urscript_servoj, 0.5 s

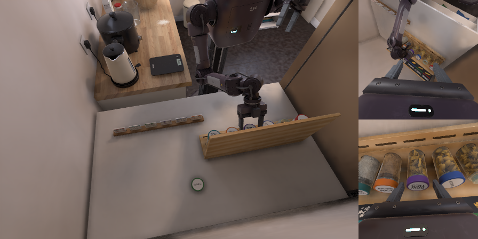R joints 29 0 -7 100 -39 -96 51, 628 -150 146, 56 -7 -82, 12 99 0, 76. L joints 151 58 -84 139 -67 35 -152, 332 68 413, 47 -45 -76, -9 83 -54, 80. Torso joints 753. Base. Camera 884 -531 862, -49 10 -87, 28 96 -4
servoj([0.5144, 0.0079, -0.1220, 1.7399, -0.6733, -1.6817, 0.8978]) # right
rq_move(79) # right
servoj([2.6356, 1.0136, -1.4697, 2.4176, -1.1766, 0.6026, -2.6580]) # left
rq_move(70) # left
set_torso([0.753])
set_base([0.000, 0.000, 0.0000])

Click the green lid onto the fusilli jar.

servoj([0.5157, -0.0260, -0.0850, 1.7807, -0.7432, -1.7231, 0.9237]) # right
servoj([2.6366, 1.0132, -1.4692, 2.4158, -1.1775, 0.6047, -2.6584]) # left
set_base([0.000, 0.000, -0.0003])
